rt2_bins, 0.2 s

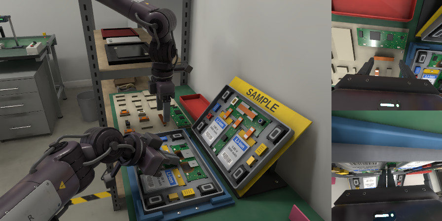R 498 58 16, 78 25 -57, -30 95 2, 3. L 532 274 33, 0 0 -100, 0 -100 0, 73. Base. Camera 358 -368 399, 24 85 -47, 96 -28 0

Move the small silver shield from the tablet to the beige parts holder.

0 128 128 128 128 128 128 241 129 106 134 128 128 128 179 128 128 128
